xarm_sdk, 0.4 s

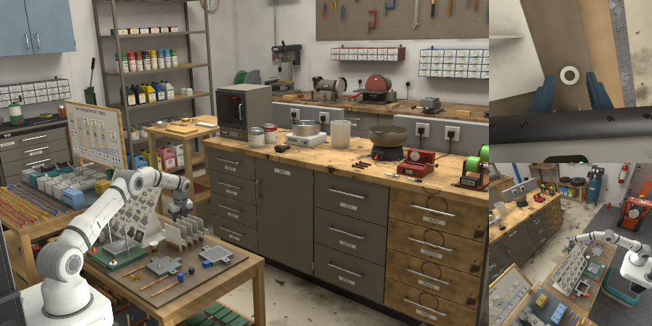R 750 283 53, 3 20 -98, 99 -17 -1, 42. Base. Camera -426 -1359 954, 68 68 -29, 70 -72 -5
arm.set_servo_cartesian([750.5, 283.1, 53.2, -179.6, -11.8, 80.2])
arm.set_gripper_position(324)
base.move(0.0, 0.0, 0.0)

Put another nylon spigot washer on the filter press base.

arm.set_servo_cartesian([750.8, 290.4, 25.8, -179.6, -11.9, 80.2])
base.move(0.1, 0.0, 0.0)
